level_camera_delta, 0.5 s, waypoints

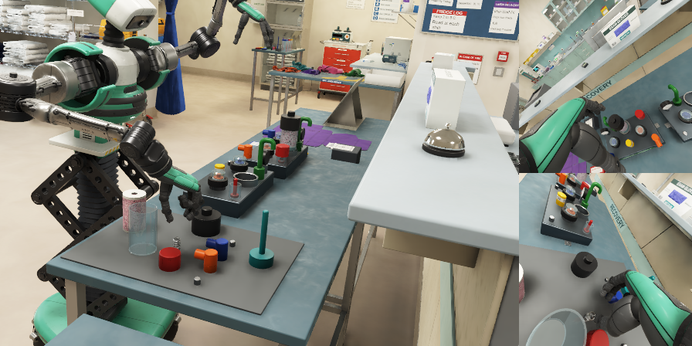R -147 476 1040, 1 100 1, 83 -1 55, 30, tips 15 24 124, 24 69 126, 6 69 125, -10 40 66, -22 39 59. L -15 128 1755, 0 100 0, -98 0 21, 96, tips 15 12 123, 21 -106 124, 4 -106 125, -13 -107 122, -28 -104 102. Base. Camera 575, 3 33 95, 100 -8 0

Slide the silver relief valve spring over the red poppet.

R496531489499486500501t500500500i500500500m500500500r500500500l500500500 L500500500 B500500500
